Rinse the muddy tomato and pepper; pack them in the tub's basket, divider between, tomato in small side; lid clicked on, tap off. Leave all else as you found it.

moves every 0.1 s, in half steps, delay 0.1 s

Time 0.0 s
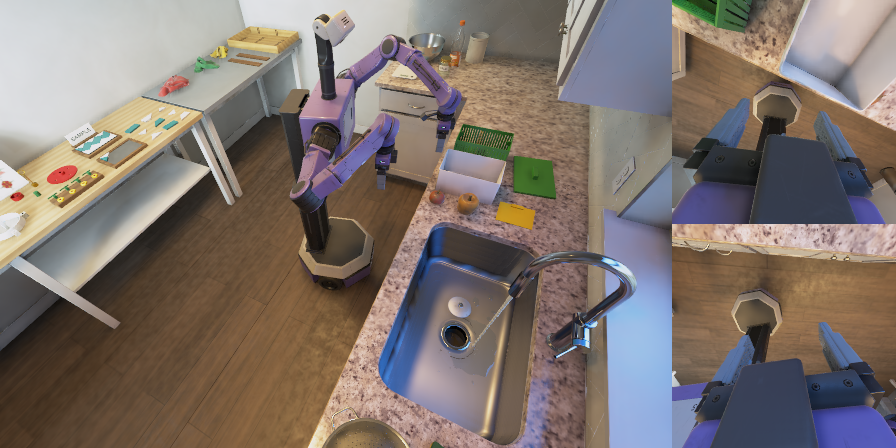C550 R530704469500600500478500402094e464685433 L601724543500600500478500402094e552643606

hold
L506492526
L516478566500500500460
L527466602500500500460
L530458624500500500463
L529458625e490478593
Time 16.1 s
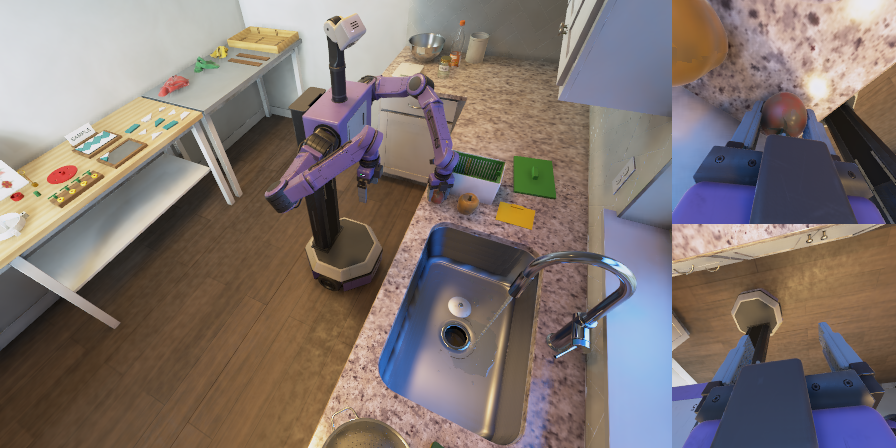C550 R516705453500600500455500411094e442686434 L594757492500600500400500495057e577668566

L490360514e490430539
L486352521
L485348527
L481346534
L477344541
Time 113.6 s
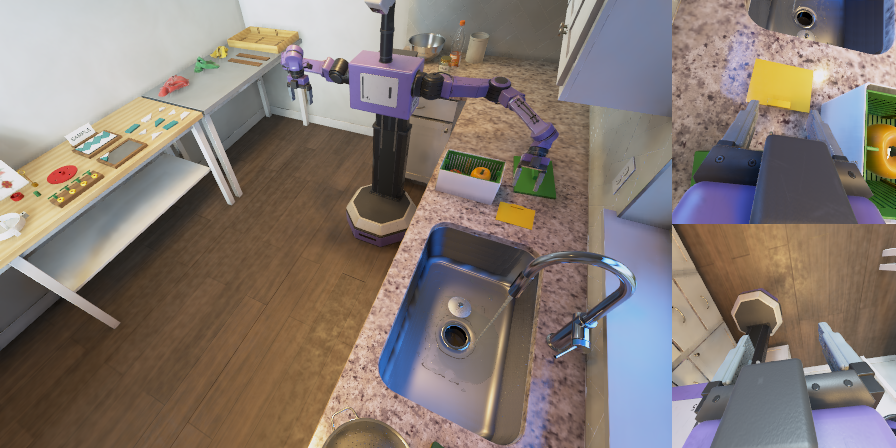C550 R443704621500600500412500547094e426685695 L677741483470575441411500545070e673692596

hold
hold
hold
hold
hold
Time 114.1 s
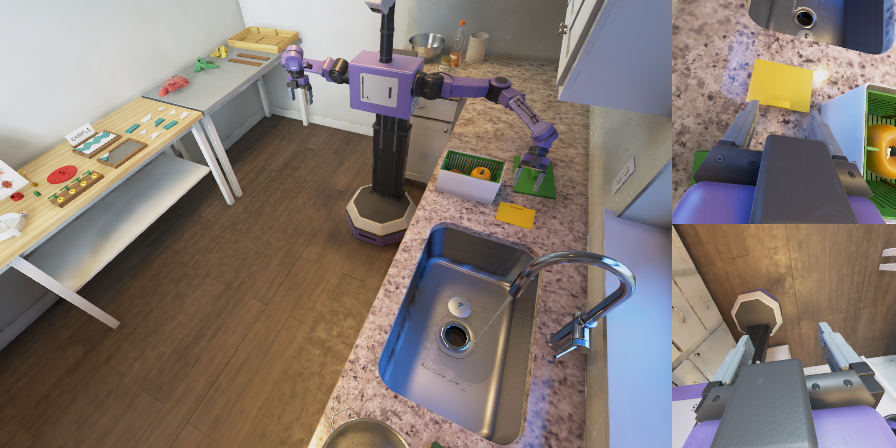C550 R443704621500600500412500547094e426685695 L677741483470575441411500545070e673692596

hold
hold
hold
hold
hold
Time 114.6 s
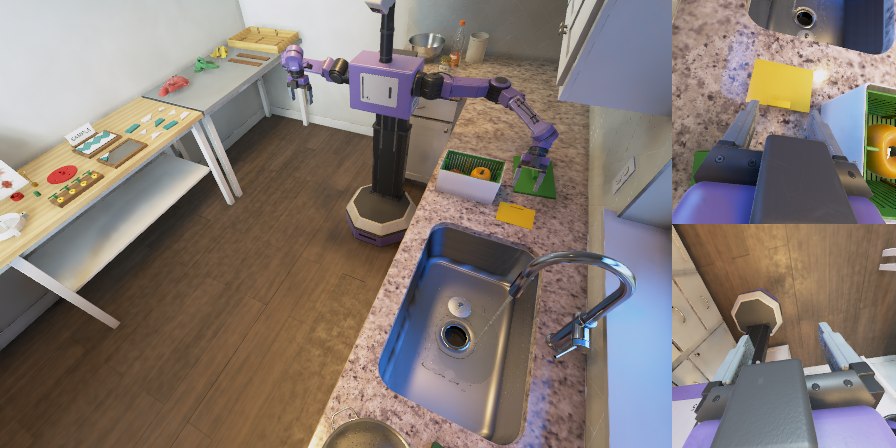C550 R443704621500600500412500547094e426685695 L677741483470575441411500545070e673692596

hold
hold
hold
hold
hold
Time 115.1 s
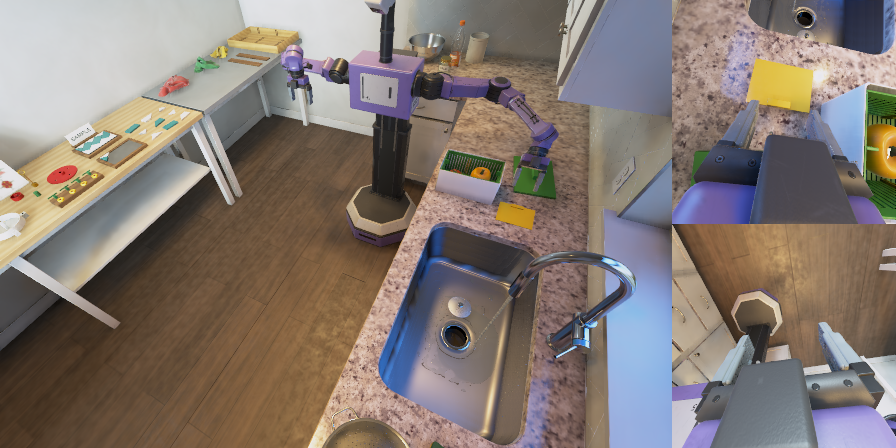C550 R443704621500600500412500547094e426685695 L677741483470575441411500545070e673692596

hold
hold
hold
hold
hold
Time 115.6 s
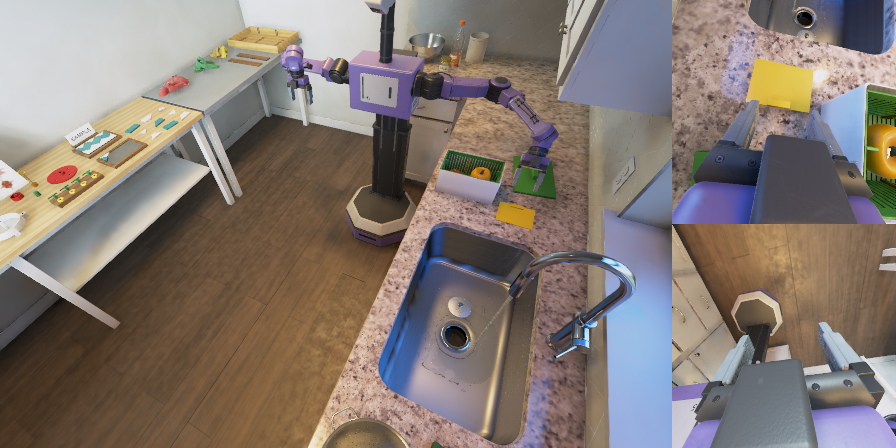C550 R443704621500600500412500547094e426685695 L677741483470575441411500545070e673692596

hold
hold
hold
hold
hold
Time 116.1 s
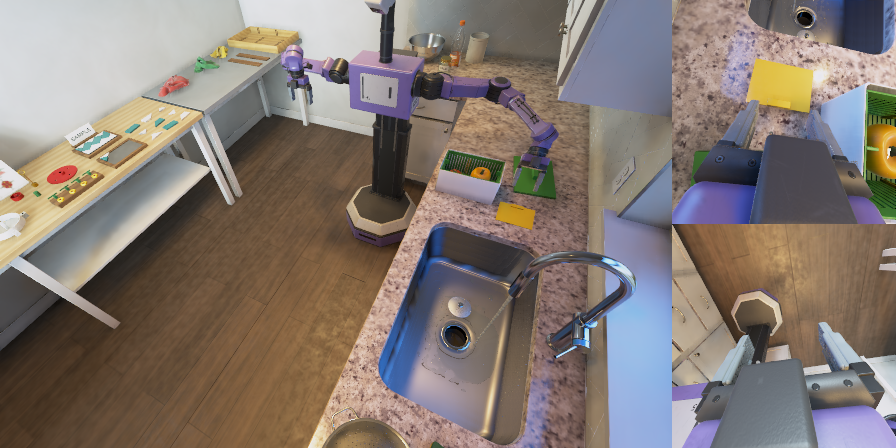C550 R443704621500600500412500547094e426685695 L677741483470575441411500545070e673692596

hold
hold
hold
hold
hold
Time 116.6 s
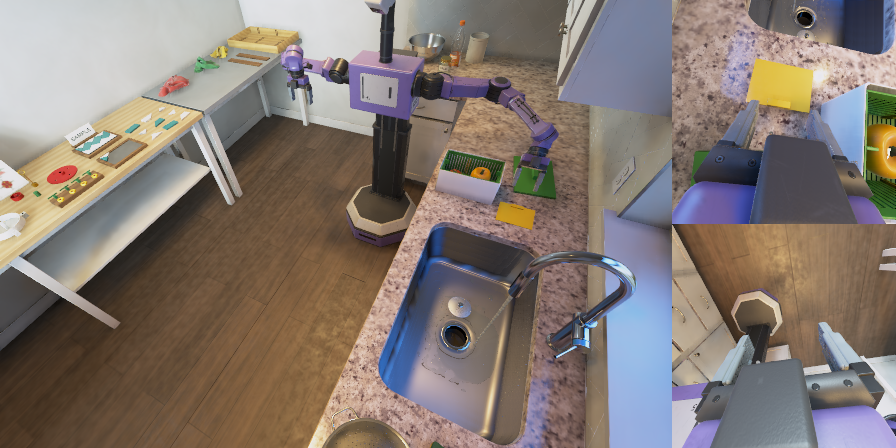C550 R443704621500600500412500547094e426685695 L677741483470575441411500545070e673692596

hold
hold
hold
hold
hold
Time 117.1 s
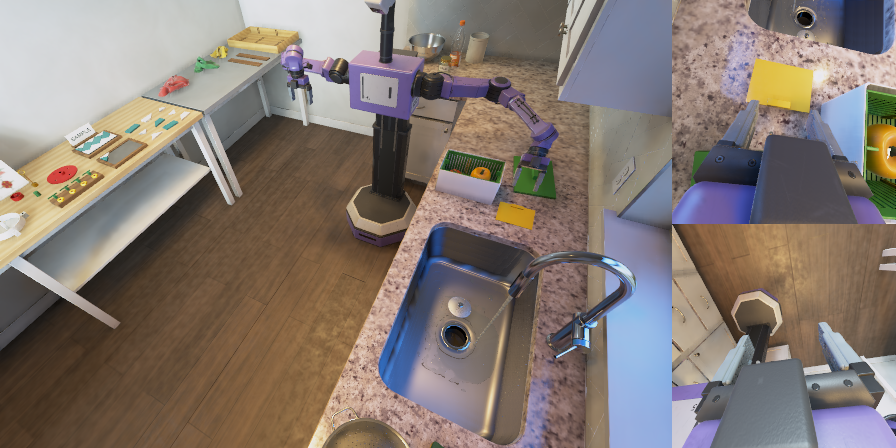C550 R443704621500600500412500547094e426685695 L677741483470575441411500545070e673692596

hold
hold
hold
hold
hold
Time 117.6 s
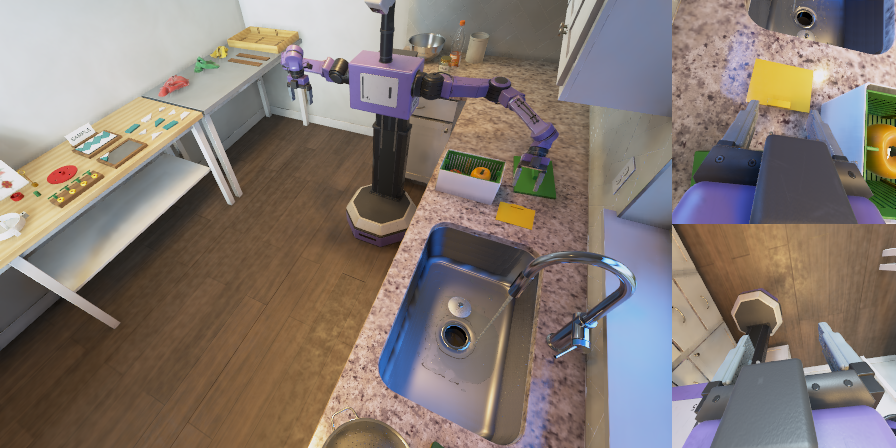C550 R443704621500600500412500547094e426685695 L677741483470575441411500545070e673692596

hold
hold
hold
hold
hold
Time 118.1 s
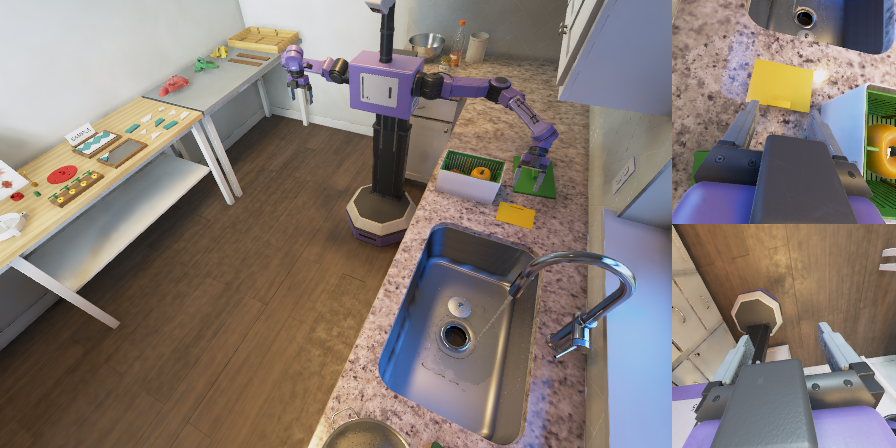C550 R443704621500600500412500547094e426685695 L677741483470575441411500545070e673692596

hold
hold
hold
hold
hold
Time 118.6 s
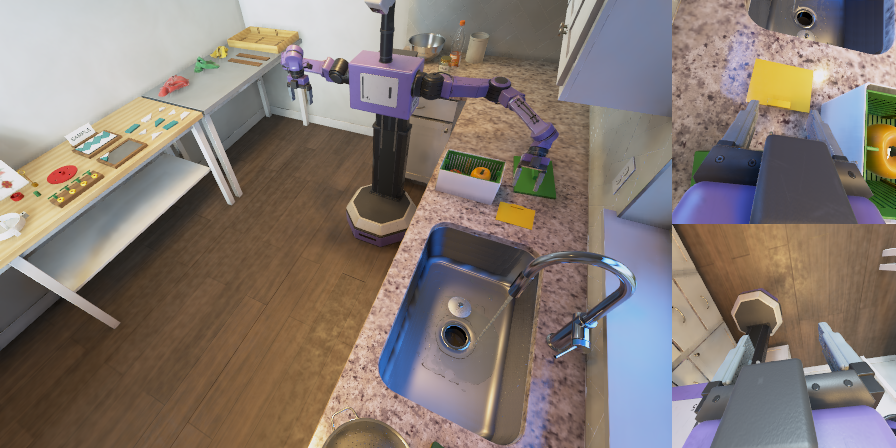C550 R443704621500600500412500547094e426685695 L677741483470575441411500545070e673692596

hold
hold
hold
hold
hold
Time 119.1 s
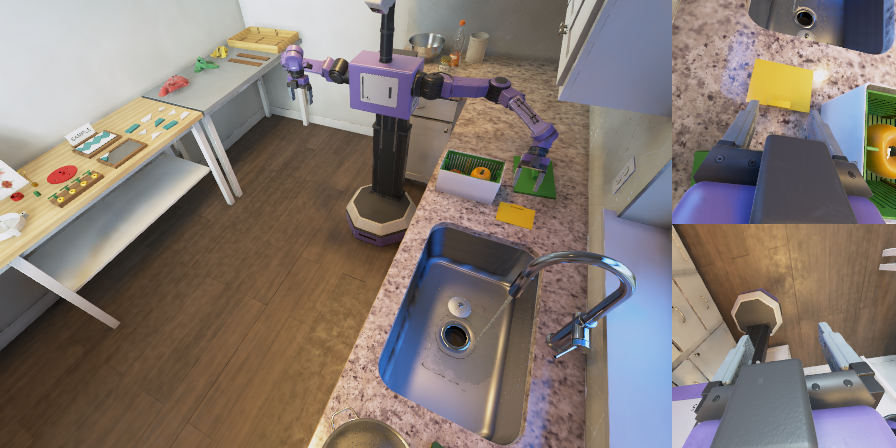C550 R443704621500600500412500547094e426685695 L677741483470575441411500545070e673692596

hold
hold
hold
hold
hold
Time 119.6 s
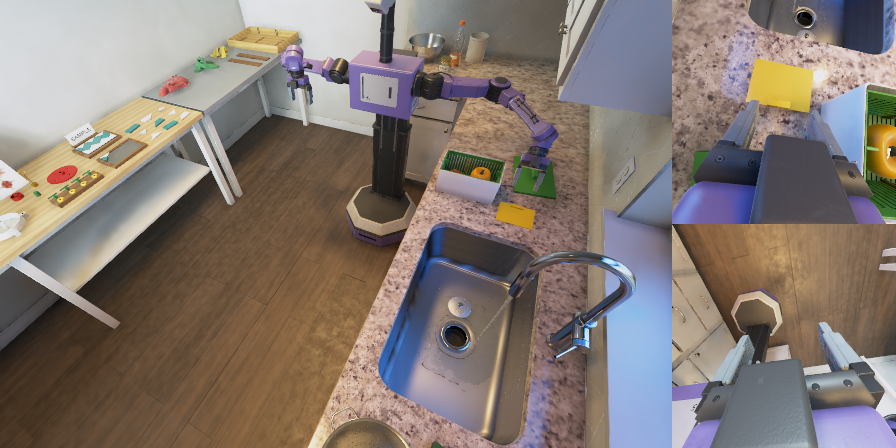C550 R443704621500600500412500547094e426685695 L677741483470575441411500545070e673692596

L498528485
L495556470500502500500
L491572463
L491568463
L490560468
